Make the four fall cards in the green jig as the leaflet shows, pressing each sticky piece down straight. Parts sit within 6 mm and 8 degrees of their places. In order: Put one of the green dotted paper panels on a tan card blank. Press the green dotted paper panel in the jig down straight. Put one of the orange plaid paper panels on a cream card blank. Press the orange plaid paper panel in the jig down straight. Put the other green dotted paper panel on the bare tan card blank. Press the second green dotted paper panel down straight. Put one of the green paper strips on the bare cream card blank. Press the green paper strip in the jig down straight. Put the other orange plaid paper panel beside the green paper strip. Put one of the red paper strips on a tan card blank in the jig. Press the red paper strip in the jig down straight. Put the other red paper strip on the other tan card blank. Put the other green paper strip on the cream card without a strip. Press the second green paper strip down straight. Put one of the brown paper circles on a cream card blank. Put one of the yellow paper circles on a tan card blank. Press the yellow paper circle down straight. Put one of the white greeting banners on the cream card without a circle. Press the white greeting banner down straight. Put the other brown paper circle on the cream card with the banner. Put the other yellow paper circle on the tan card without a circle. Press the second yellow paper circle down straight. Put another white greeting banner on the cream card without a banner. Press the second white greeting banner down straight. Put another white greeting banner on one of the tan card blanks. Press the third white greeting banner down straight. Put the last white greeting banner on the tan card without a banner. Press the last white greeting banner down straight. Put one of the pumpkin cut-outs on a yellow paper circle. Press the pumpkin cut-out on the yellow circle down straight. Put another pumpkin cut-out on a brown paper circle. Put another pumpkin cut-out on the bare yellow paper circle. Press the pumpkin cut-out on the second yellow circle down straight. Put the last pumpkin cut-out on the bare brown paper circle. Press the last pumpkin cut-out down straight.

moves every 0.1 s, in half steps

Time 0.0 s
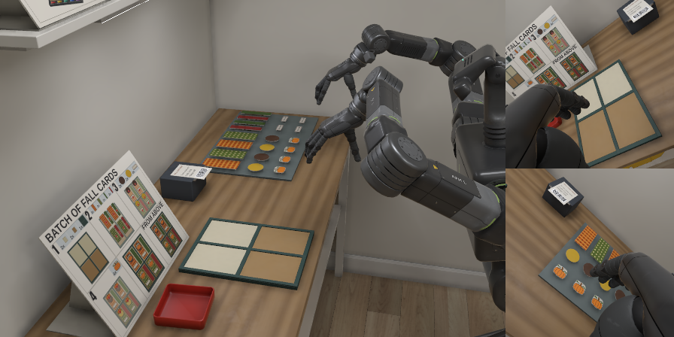C528 R559668670500600500401500516096t515488623i521606624m504606625r487607622l472604602e656642685 L542666569500600500599500484096t515512623i521394624m504394625r487393622l472396602e559629487

R502496498 L502498498
R503490496 L505490497e491510505
R505472497500500502500e509472497 L505474497500500502500e484516512
R507454497e513446494 L505454497e481512517
R505442497e511430492 L505444497e487504520
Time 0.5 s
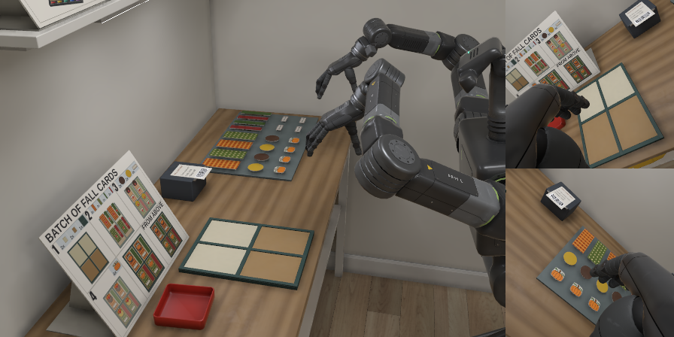C528 R559662670499600500401499516096t515488623i521606624m504606625r487607622l472604602e657637684 L543659569499600500599501484096t515512623i521394624m504394625r487393622l472396602e556631488

R503444496e507428491 L505446497e489504521
R498454498e503434492 L498456498e491508521
R496470499e503450494 L496472499500500498500e489518523
R496490499500500498500e500474498 L496490499e489528521
Re498496502 Le492526515
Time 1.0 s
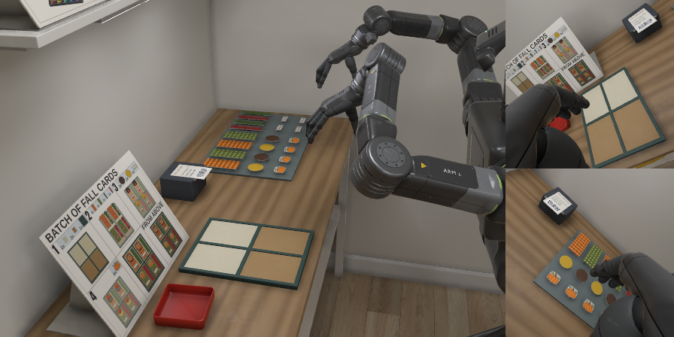C528 R559655670501600500401501516096t515488623i521606624m504606625r487607622l472604602e658623682 L543652569500600500599500484096t515512623i521394624m504394625r487393622l472396602e554634493

hold
hold
L503496496
hold
hold
Ri501500500r500489501l500498501
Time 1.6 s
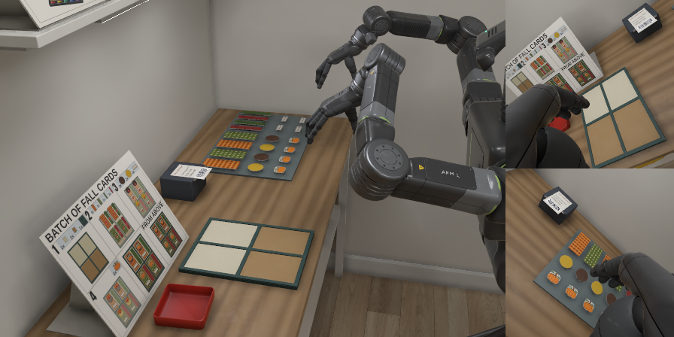C528 R559655670500600500401500516096t515488623i521606624m504606625r487607622l472604602e658623683 L543652569500600500599500484096t515512623i521394624m504394625r487393622l472396602e553636494

Ri502500500m501500500r500458494l502476507
Rm502500500r502436467l506446496
Ri502500500m502500500r503448447l507438468
Rr502476454l504461454
Rr501496475l502487462
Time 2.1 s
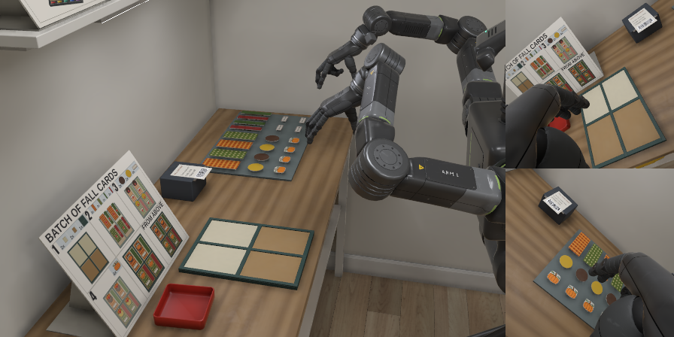C528 R559655670500600500401500516096t515488623i524605624m506606625r490540574l478538577e658623683 L543652569500600500599500484096t515512623i521394624m504394625r487393622l472396602e553636494

Rr500500493l500501485
Ri500498501r500500497l501500495
Rt500506501i500491501m500494500l501500497 L502496484e502494486
Rt500511501i500486501m500488500 L502496462e508486459
Rt500512501i500488500m500488500l500500499 L503492430e520470420
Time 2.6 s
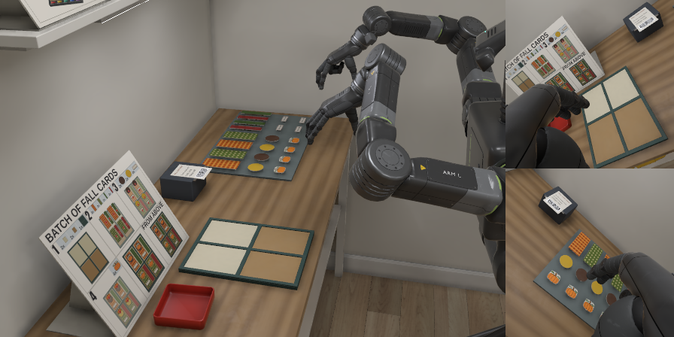C528 R559655670500600500401501516095t515491624i524599626m506603625r490540567l479539560e658623683 L543652568500600500599500484096t515512623i521394624m504394625r487393622l472396602e554635490

Rt500513500i500492499m500488500 L503490401e535462390
Rt500506500i500496500m500495500 L503486383e552458370
Rt500505500m500495500 L502488377e567462366
Rt500505500i500497500m500498500r500500499l500500499 L504486377e569480375
Rt500509500i500495500m500496500r500500497l501501498 L504488377e566506387
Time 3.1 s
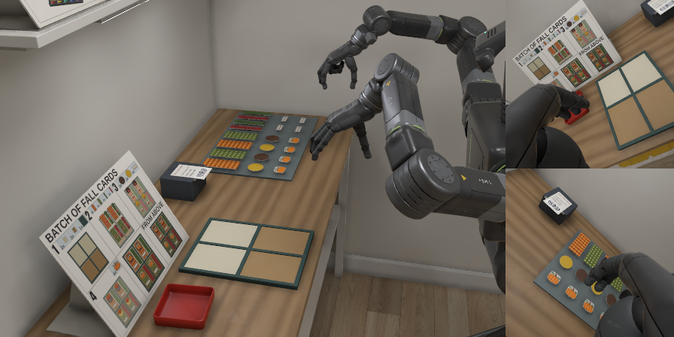C528 R559655670500600500401500516068t515506624i524588625m506589625r490540566l478539560e658623683 L543650540500600500599500484096t515512623i521394624m504394625r487393622l472396602e567627460

Rt500502500i500499500m500499500r500500499l501500500 L504488377
Rt500498500i500502500r500500501 L502488379
Rl500500501 L500488377
Rt500497500 L500490377
L502490377
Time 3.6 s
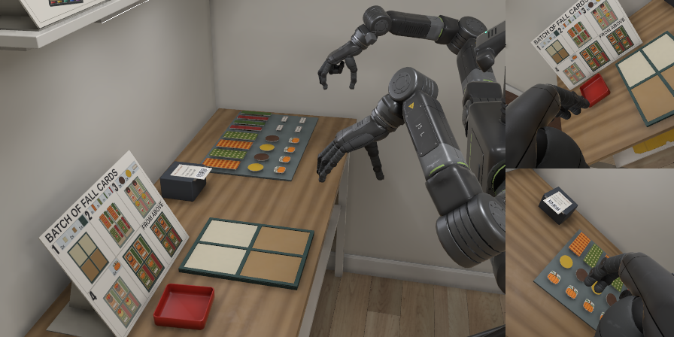C528 R559655670500600500401500516066t515507624i524588625m506588625r490540566l479539560e658623683 L544647513500600500599500484096t515512623i521394624m504394625r487393622l472396602e583636437

L502488377
L502488379
L502488379
L502490381
L502490383
